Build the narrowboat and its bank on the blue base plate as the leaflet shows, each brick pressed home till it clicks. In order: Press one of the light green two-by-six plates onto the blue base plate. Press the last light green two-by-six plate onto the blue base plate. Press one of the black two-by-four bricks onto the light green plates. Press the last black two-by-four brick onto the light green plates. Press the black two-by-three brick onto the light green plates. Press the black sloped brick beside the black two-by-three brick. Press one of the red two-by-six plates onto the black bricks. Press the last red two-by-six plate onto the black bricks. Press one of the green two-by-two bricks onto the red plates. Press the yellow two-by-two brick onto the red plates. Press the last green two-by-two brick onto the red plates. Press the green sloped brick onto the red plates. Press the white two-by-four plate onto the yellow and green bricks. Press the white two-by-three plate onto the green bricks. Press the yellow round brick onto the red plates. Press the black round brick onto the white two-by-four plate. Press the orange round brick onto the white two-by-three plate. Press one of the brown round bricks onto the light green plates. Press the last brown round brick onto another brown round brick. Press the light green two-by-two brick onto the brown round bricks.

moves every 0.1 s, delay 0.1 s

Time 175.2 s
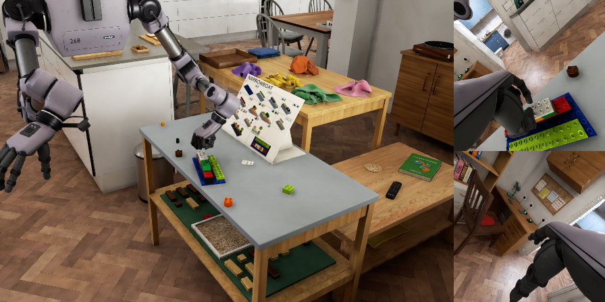C528 R382633465478596480458473413096t515488623i526605624m505606625r484606622l460602603e353623557 L478697631500600500592500539001t515465608i522442609m505457574r489460566l473462559e459636703

R500500500 Lt501500500
L504501501500497500500t500503500i500497500
L510501502500494500500t500507500i501493500
L520502504500488500500t500510500i501491500
L529504505500481500500t500511501i501490500
L537506507500475500500t500511500i501489500
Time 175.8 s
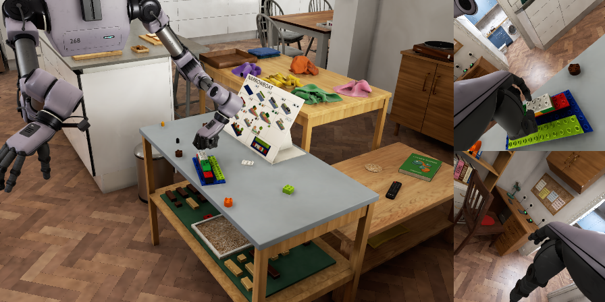C528 R382633465478596480458473413096t515488623i526605624m505606625r484606622l460602603e353623557 L485698632500600500586500551013t516473608i523434610m505456574r489460566l473462560e464631706

L541506507500472500500t500509500i501491500
L544506507500471500500
L545506507499470499500t500502500
L544507508500471499500
L544508508500471499500
